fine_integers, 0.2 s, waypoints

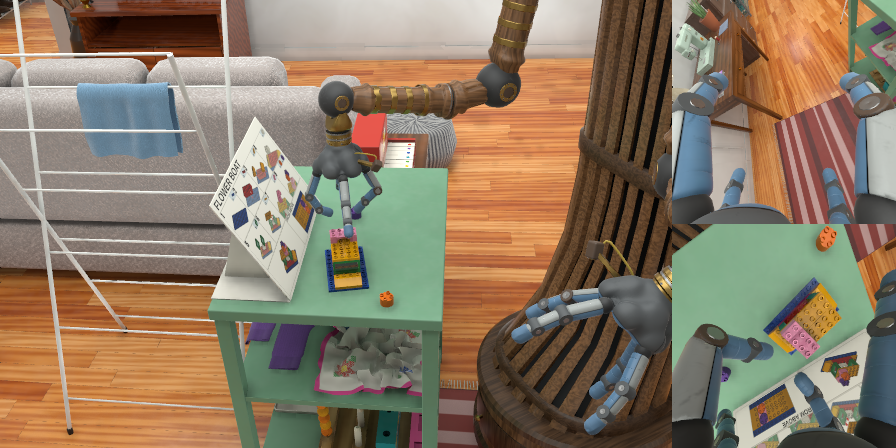R 589 -270 880, 7 14 -99, 93 -37 1, 48, tips 0 -32 164, 146 0 157, 0 35 167, -140 0 163. L 589 491 1042, 71 -27 -65, -29 -95 8, 195, tips 0 110 179, 110 0 179, 0 -110 179, -110 0 179. Base. Camera 1195 1073 1869, -33 -75 -57, -90 44 -7
58897,-27048,87965,-25272,-17151,-2138,4824,0,-3245,16441,14620,5,15744,-30,3539,16676,-14000,-18,16278,58913,49123,104220,26714,-3467,12048,19540,0,10974,17883,10977,0,17882,-3,-10981,17880,-10982,1,17880,0,0,0

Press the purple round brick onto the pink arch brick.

56002,-31242,87355,-26212,-15987,-1559,4999,0,-3575,16562,14532,6,15792,-31,3342,16292,-14601,-18,15777,58885,49107,104235,26720,-3464,12035,19540,0,10975,17883,10979,0,17881,-3,-10985,17878,-10984,1,17879,12,-3,3
